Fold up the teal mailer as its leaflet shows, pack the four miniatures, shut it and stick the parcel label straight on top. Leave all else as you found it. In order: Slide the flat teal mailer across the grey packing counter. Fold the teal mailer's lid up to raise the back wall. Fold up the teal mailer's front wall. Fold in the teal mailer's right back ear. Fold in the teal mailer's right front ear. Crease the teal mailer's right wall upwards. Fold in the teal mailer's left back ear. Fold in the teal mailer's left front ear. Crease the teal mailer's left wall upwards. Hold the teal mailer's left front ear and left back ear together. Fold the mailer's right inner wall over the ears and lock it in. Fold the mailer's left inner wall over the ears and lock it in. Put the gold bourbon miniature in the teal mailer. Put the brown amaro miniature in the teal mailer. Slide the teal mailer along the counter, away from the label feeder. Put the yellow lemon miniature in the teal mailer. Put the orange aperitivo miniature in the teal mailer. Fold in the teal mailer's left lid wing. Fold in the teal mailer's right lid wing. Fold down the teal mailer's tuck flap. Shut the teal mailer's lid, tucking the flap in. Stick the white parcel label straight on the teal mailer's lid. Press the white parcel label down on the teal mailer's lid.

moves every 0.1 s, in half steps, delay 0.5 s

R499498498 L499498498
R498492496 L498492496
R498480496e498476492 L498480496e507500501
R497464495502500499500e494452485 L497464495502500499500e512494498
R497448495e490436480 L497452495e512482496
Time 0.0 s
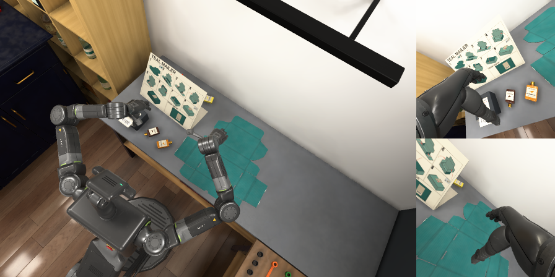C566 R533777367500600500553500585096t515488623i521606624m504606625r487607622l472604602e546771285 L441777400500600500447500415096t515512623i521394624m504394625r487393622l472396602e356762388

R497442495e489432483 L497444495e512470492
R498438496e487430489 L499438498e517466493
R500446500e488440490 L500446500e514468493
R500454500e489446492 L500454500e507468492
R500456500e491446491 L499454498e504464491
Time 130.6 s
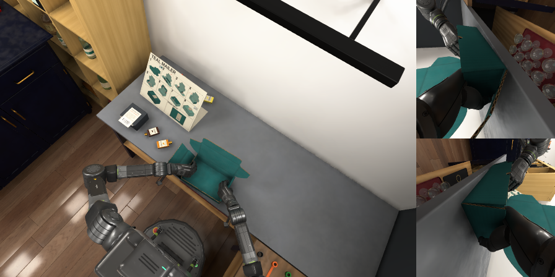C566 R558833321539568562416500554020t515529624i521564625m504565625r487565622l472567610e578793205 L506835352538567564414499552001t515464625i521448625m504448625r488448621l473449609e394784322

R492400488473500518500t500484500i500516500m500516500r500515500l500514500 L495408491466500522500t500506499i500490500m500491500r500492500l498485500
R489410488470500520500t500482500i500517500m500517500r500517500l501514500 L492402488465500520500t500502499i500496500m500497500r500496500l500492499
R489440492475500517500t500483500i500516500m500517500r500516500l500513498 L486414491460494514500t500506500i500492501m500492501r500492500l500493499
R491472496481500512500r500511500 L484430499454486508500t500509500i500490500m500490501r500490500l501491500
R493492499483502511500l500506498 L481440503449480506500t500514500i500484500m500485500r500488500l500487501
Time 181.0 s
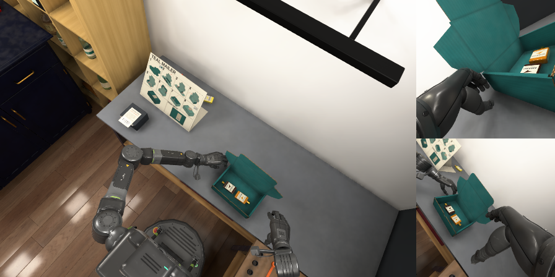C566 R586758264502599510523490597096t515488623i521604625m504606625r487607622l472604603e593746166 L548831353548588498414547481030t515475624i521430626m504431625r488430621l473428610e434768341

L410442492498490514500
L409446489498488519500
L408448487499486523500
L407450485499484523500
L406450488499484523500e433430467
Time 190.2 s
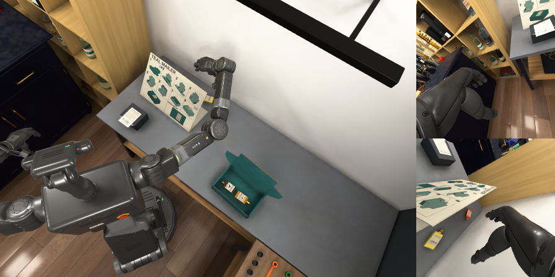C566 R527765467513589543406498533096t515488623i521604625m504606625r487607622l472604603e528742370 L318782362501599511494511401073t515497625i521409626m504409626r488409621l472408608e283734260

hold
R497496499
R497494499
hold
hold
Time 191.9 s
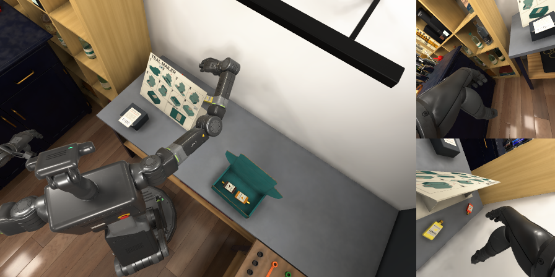C566 R531772470514588545405500531096t515488623i521604625m504606625r487607622l472604603e525746374 L318789362501599510494511401073t515497625i521409626m504409626r488409621l472408608e283740260

R500540500e502548504 L497540499499500498500e497542504
R500542500e502552504 L499544498e497546504
R498544501e502556504 L499548498e497548504
R497548499e502558504 L500550500e497548504
R497544499e502552504 L498544501e497542504
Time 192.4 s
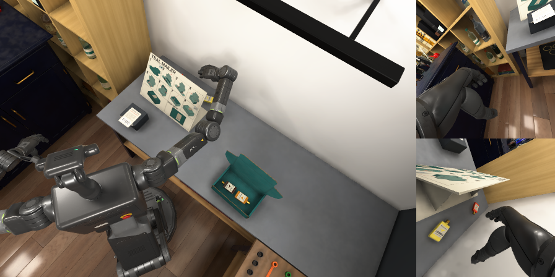C566 R530786470515589544405500531096t515488623i521604625m504606625r487607622l472604603e524764375 L318803362501599511494511401073t515497625i521409626m504409626r488409621l472408608e283755261

R499538498e504546503 L497538499e496538502
R499540498e504548503 L497542499e496538502
R499538498e502548504 L499542498e497538504
R499534498e502544504 L500536500e497534504
R500530500e504540503 L499532498e496528502
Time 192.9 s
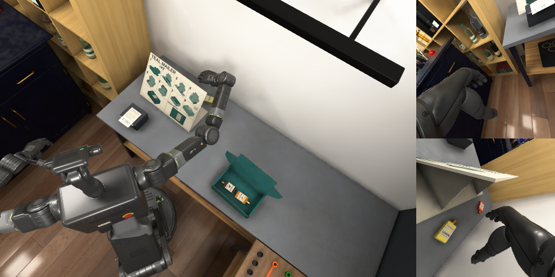C566 R530797470515588544405500531096t515488623i521604625m504606625r487607622l472604603e525774376 L318814362502599510494510401073t515497625i521409626m504409626r488409621l472408608e282765261

R499534498e505546504 L499536498e496530502
R497540499e505552504 L499540498e496534502
R497540499e504554503 L499542498500500500500e496534502
R499536498e503552505 L497538499e498530501
R499526498e503548505 L499528498e498526501
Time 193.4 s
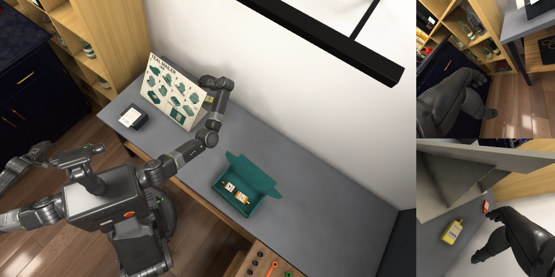C566 R531807470515589544405500531096t515488623i521604625m504606625r487607622l472604603e526788376 L318824362502599510494510401073t515497625i521409626m504409626r488409621l472408608e282775262

R500514496e501536506 L499516498501500502500e499516498
R498502496 L501506497
R501494497503500501500
hold
hold
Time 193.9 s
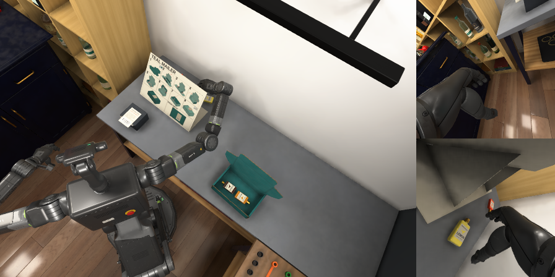C566 R530817470515589544405500531096t515488623i521604625m504606625r487607622l472604603e526799377 L318834362502600510494510401073t515497625i521409626m504409626r488409621l472408608e281782262

R497500499
hold
R496510497
R494528497497498499500
R492550497
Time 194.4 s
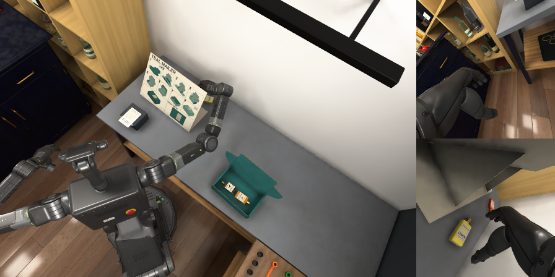C566 R531817470515588545405500531096t515488623i521604625m504606625r487607622l472604603e527803377 L318835362501599510494510401073t515497625i521409626m504409626r488409621l472408608e281784262

R493562499
R495564498
R496554497
R498542496500498500500 L499498498502500499500
R499530498
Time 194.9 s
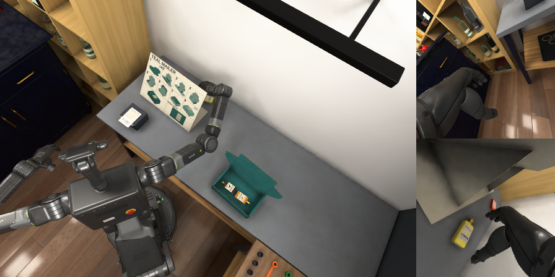C566 R530821469514589544405500531096t515488623i521604625m504606625r487607622l472604603e527805377 L318835362501599510494510401073t515497625i521409626m504409626r488409621l472408608e281784262

R499518498
R499508498
hold
hold
Rt500510502i500495501m500495500r501494500l500496502
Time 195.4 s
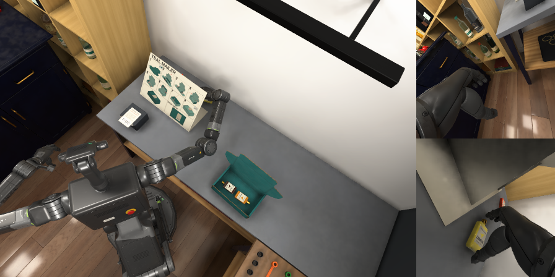C566 R529835469514589544405500530096t515488623i521604625m504606625r487607622l472604603e526812374 L318835362501599511494511401073t515497625i521409626m504409626r488409621l472408608e281783261

Rt500516502i500489501m500489500r501489500l500491505
Ri500489500m500488500r500489500l500490505
Rt500502500i500499500m500489500r500490499l500495502
Rt500504501i499502500m500502500r500499500l500501499
Rt500511502i499500502
Rt500518502i499496501m500501500r500503500
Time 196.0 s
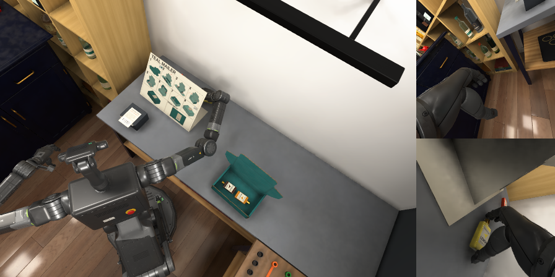C566 R529837469514589544405500530096t515489623i521603625m504605625r487606622l472603603e526813374 L318835362501599511494511401073t515497625i521409626m504409626r488409621l472408608e281783261

Rt500514501m500497500
R499492498t500511501i500492502m500495500
R500482500
R500468500
R499458498
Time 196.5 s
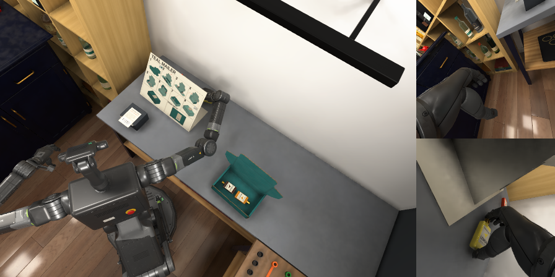C566 R529837469514589544405500530086t515499625i521601626m504600625r488596622l473593608e526813374 L318835362501599511494511401073t515497625i521409626m504409626r488409621l472408608e281783261

R499446498t500509500r500498500l499503499
R502434499500502500500i500500499m500499500l499502499
R504430500t500490498i500510497m500498500r500498500l499498501
R504440500503502501500t500491498i500505497m500495500r500495500
R504460500i500502497
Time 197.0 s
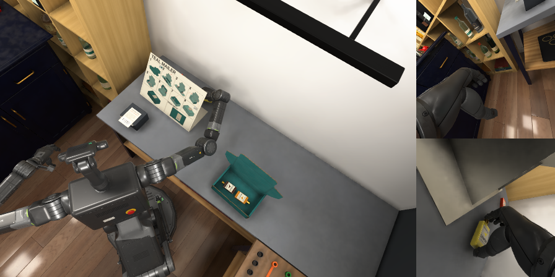C566 R529833469514589544405500530072t515508626i521593628m504595625r488596622l473593608e526810375 L318835362501599511494511401073t515497625i521409626m504409626r488409621l472408608e281783261

hold
Rt500502500i500504499
R499498498t500500501i500497500
R501504506502502499500t500495500i500501500m500505500r500505500l500505498
R507518521504508498500t500488500i500505500m500511500r500510500l500508496
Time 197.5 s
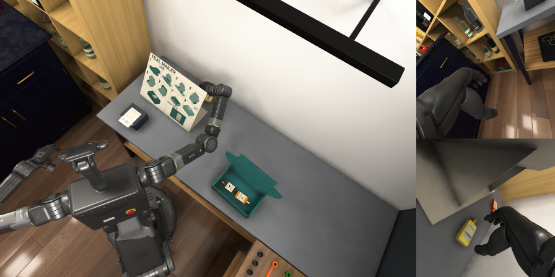C566 R530819470514588545405500531074t515505625i521596627m504592625r488592622l472592608e526804377 L318835362501599511494511401073t515497625i521409626m504409626r488409621l472408608e281783261

R509538536504512495500t500487499i500507500m500512500r500510500l500508496
R512552545504516495500r500509500l500507496
R510558542504514495500i500504500l499506497
R508554528504510495500
R503546510
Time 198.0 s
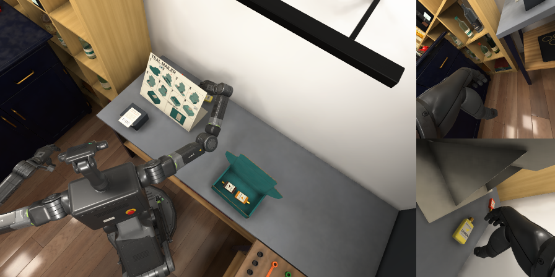C566 R531819471516588545406500533080t515500625i521595626m504595626r488595622l472595607e526804378 L318835362501599511494511401073t515497625i521409626m504409626r488409621l472408608e281783262

R501534502502502499500
R499522494
R497508486497502499500
R494498476493502499500t500502501i500498501m500499500r500498500l499500500
R489494470485502501500
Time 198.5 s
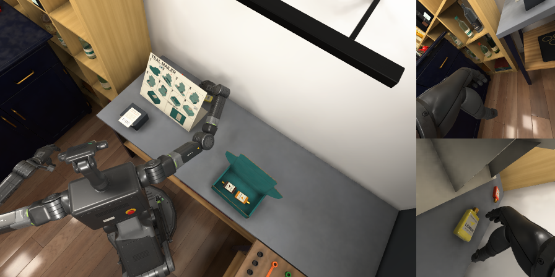C566 R534833480523586546409502542096t515490624i521603625m504603625r488603622l472601604e522809381 L318835362501599511494511401073t515497625i521409626m504409626r488409621l472408608e281783262

R485494467479502504500t500503501i500497501m501500500r500497500l500499501
R483494468478500505500t500506502i500497501m500499500
R486494469478498505500t500510502i500496501m500498500r500496500l500499501
R493494470479498504500t500514502i500494501m500497500
R500494470480500501500t500512501i500494501m500497500
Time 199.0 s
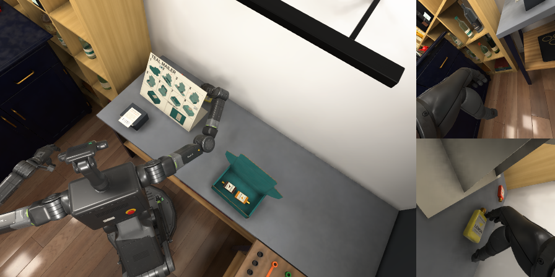C566 R533836476523588542410504543096t515491624i521602625m504602625r488602622l472600605e524810378 L318835362501599511494511401073t515497625i521409626m504409626r488409621l472408608e281783261

R503494471482500500500t500509501
R503494471486500498500t500502500r500498500l500499500
R509494473488500495500t500504500i500496500m500498500
R513494473490502494500
R516494474492502493500t500505500i500496500m500498500r500498500
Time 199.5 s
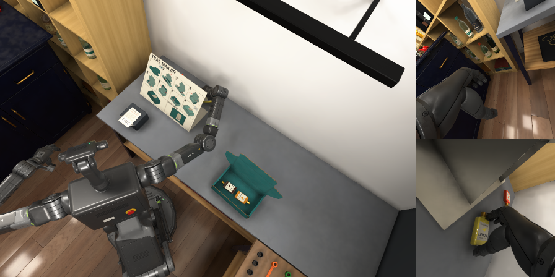C566 R531836468521595525409509541077t515505627i521595627m504599625r488598622l472597606e524807379 L318835362501599511494511401073t515497625i521409626m504409626r488409621l472408608e281783262

R516494474492502493500i500496500m500498500l499502499
R516494478494502492500t501504499i500495500m500498500r500498500
R511484487496502493500r500498500
R504466503i500498500m500498500r500498500l499502499
R495456512502500499500t500504499i500496500m500496500r500497500l499502500
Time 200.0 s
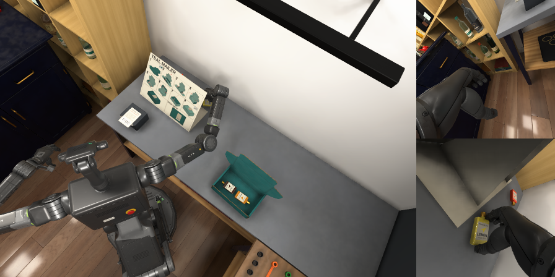C566 R533835462524596516410516541073t515508626i521594627m504597625r488596622l473592608e526806378 L318835362501599511494511401073t515497625i521409626m504409626r488409621l472408608e281783262

R494464514506500503500t500506499i500494500m500494500
R498474513513500507500i500494499m500494500
R502476512519500510500t499488499i500504499m500499500
R503474514523500513500
R501480511516500510500
